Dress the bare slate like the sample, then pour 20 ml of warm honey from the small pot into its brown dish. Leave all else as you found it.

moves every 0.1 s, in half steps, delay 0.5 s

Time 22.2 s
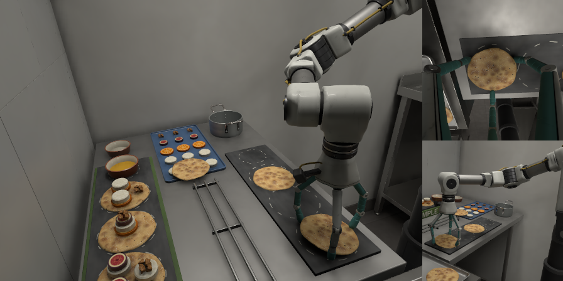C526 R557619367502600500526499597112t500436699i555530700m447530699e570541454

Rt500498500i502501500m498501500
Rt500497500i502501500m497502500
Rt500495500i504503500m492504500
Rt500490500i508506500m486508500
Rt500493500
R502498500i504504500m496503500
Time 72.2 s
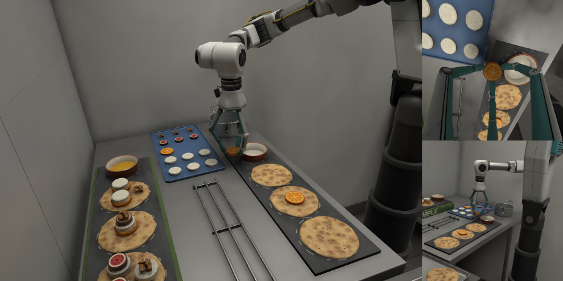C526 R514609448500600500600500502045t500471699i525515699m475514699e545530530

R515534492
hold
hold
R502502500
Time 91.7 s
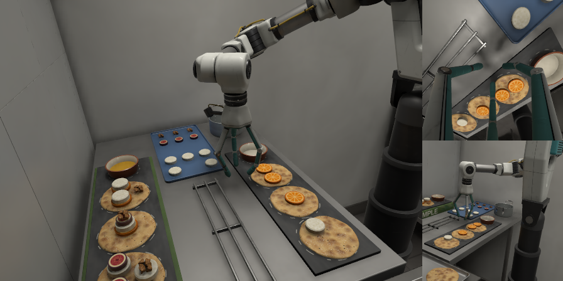C526 R511612426500600500583500556054t500466699i529517700m471517700e534536510

R468510547500504500500
R482508526
hold
R498500504
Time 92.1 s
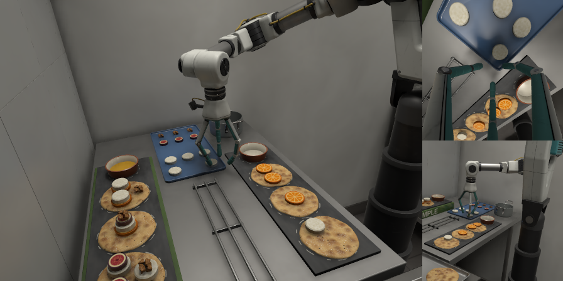C526 R498613443500600500587500549054t500466699i529517700m471517700e538531521

hold
hold
hold
R502512500
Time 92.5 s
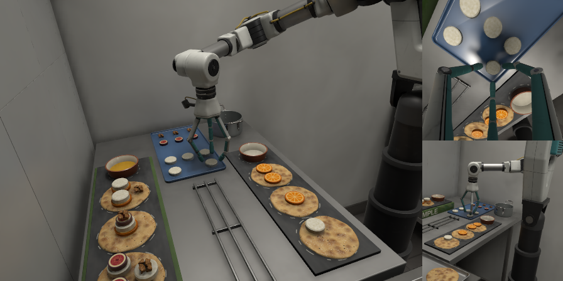C526 R492615451500600500588500547054t500466699i529517700m471517700e540529525

R502526500
R502534500
R502530498
R502518498
hold
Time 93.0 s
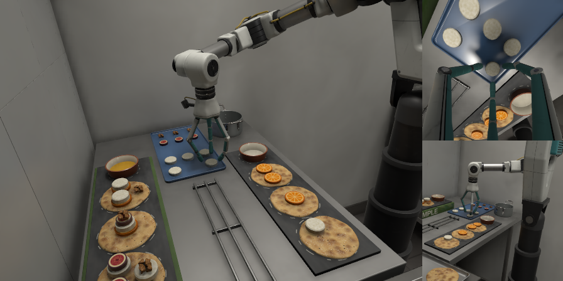C526 R492615451500600500588500547054t500466699i529517700m471517700e540529525

hold
hold
hold
Rt500505500i495497500m505497500
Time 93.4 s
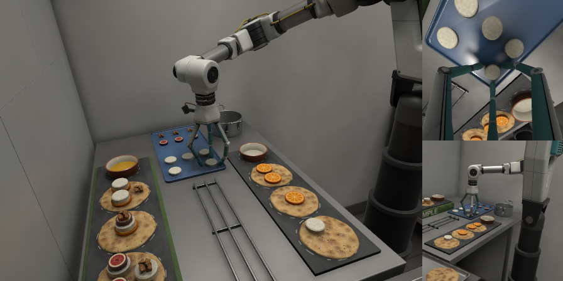C526 R492620451500600500588500547054t500466699i529517700m471517700e540531524

Rt500511500i490494500m510494500
Rt500503499i496497499m504497499
Rt500504499i494496498m506496498
Rt500505499i493496498m506497498
Rm506497499
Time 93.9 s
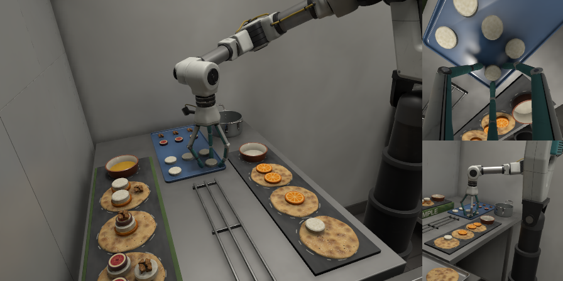C526 R492621451500600500588500547054t500467699i529517700m471517700e540531524

R507488493
R513470485500502500500m506497499
R527460463500504500500
R548460431500508500500
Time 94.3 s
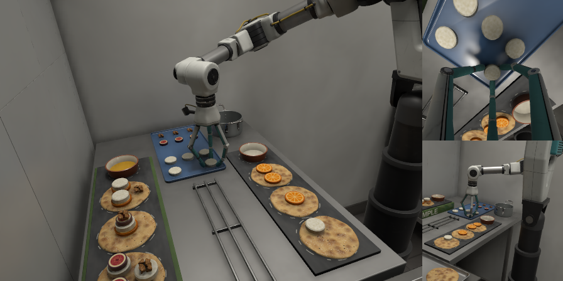C526 R492621451500600500588500547039t500473699i522512699m478512699e540531524

R567470403500510500500
R579478386500514500500
R583486380502516500500
R587490377502518500500
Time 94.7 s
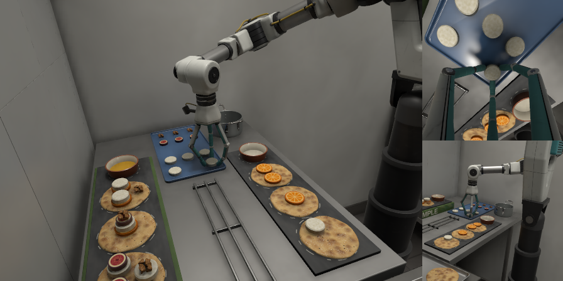C526 R493619450500600500588500547038t500475699i522513699m478513699e540531524

R587492377500518500500
R586492375500518500500
R584490375500518500500
R584490375500520500500
